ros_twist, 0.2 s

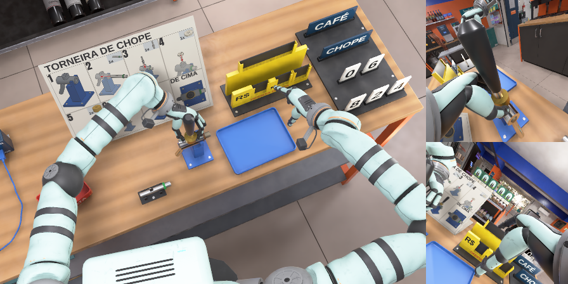R 529 -295 1081, 26 32 -91, 88 32 36, 61, tips 13 -10 103, 13 89 104, 6 37 63. L 491 -49 989, -46 -9 -89, -18 98 0, 30, tips 13 -20 104, 18 -63 105, 4 -62 104. Base. Camera 18 -85 2197, 35 -2 -94, -5 -100 0

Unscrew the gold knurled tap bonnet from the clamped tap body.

right_twist: {linear: {x: -0.001, y: 0.005, z: 0.001}, angular: {x: 0.00, y: 0.00, z: 0.00}}
right_gripper: {position: 0.061}
right_thumb: {thumb_x: 0.000, thumb_y: 0.000, thumb_z: 0.000}
right_index: {index_x: 0.000, index_y: 0.000, index_z: 0.000}
right_middle: {middle_x: 0.000, middle_y: 0.000, middle_z: 0.000}
left_twist: {linear: {x: -0.001, y: 0.009, z: 0.000}, angular: {x: 0.03, y: -0.02, z: 1.88}}
left_gripper: {position: 0.013}
left_thumb: {thumb_x: 0.002, thumb_y: -0.016, thumb_z: -0.002}
left_index: {index_x: 0.003, index_y: 0.019, index_z: -0.002}
left_middle: {middle_x: 0.003, middle_y: 0.022, middle_z: -0.005}
cmd_vel: {linear: {x: 0.000, y: 0.000}, angular: {z: 0.00}}
